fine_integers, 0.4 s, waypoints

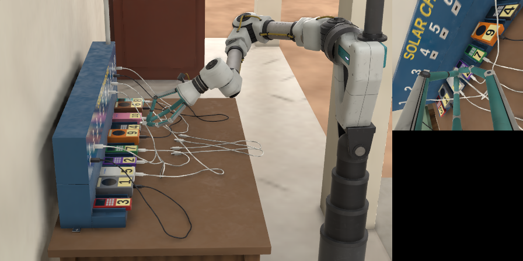R 665 -175 192, 80 -4 -60, -60 3 -80, 5, tips 0 -3 195, 11 2 198, -12 3 198. Base. Camera 664 1859 1052, -7 -91 -40, -100 8 0
66544,-17532,19221,-16360,17086,-8536,504,0,-278,19533,1128,195,19790,-1207,337,19790,0,0,0

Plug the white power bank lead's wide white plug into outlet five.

74355,-24107,21003,-16331,17076,-8554,0,0,160,19367,-872,-205,18990,793,-173,18993,-1,-4,1
